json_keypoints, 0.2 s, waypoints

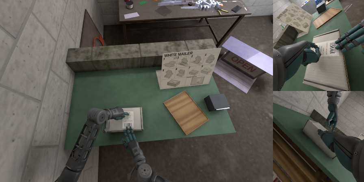R 221 30 888, 31 9 -95, 90 29 32, 30, tips 55 104 75, 27 143 97, 5 154 101, -18 147 96. L 386 100 951, -4 8 -100, -45 89 9, 0, tips 33 -78 95, 30 -111 121, 5 -40 64, -10 -38 59. Base. Head -5 66. Camera 219 -5 1742, 41 -4 -91, -9 -100 0
{"right": {"points": [183.9, 18.9, 1001.8, 198.6, 22.8, 880.2, 243.4, 37.4, 896.3], "thumb": [55.4, 103.6, 74.5], "index": [26.6, 142.9, 97.1], "middle": [4.7, 153.8, 101.5], "ring": [-17.5, 146.5, 95.9]}, "left": {"points": [391.4, 90.2, 1070.1, 381.6, 109.0, 951.6, 390.6, 91.3, 949.7], "thumb": [32.9, -77.7, 94.7], "index": [30.3, -111.3, 121.0], "middle": [5.3, -39.7, 64.3], "ring": [-9.9, -37.8, 58.8]}, "base": [0.0, 0.0, 0.000], "head": [-0.088, 1.151]}

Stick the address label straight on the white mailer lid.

{"right": {"points": [183.4, 19.6, 1000.1, 198.1, 23.7, 878.9, 239.6, 37.3, 893.1], "thumb": [55.4, 103.6, 74.4], "index": [26.7, 143.4, 96.7], "middle": [5.4, 147.0, 109.3], "ring": [-17.5, 147.0, 95.6]}, "left": {"points": [401.9, 88.5, 1067.0, 391.5, 109.3, 948.8, 400.7, 91.7, 946.6], "thumb": [32.7, -78.3, 94.2], "index": [26.7, -109.9, 121.2], "middle": [5.3, -39.8, 64.2], "ring": [-10.0, -37.8, 59.1]}, "base": [0.0, -0.1, 0.000]}
